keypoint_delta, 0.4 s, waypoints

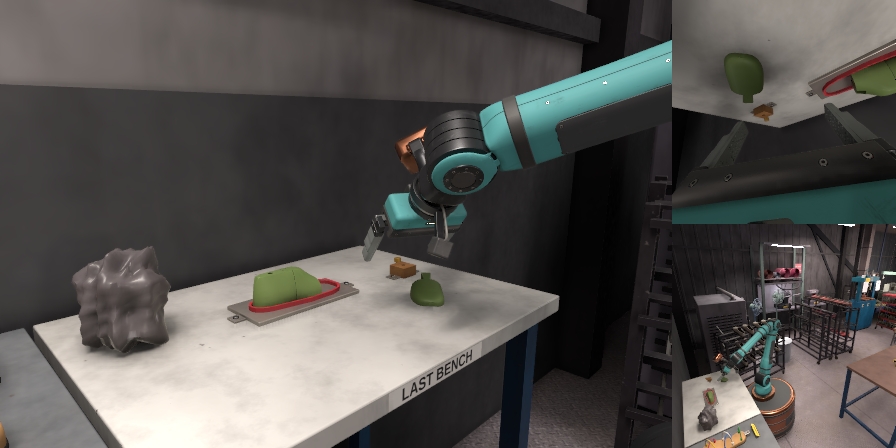R 106 201 756, -22 73 65, -95 0 -31, 107. Camera 287, 0 20 98, 100 1 0

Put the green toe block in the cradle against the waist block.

R510529484573492465562493567
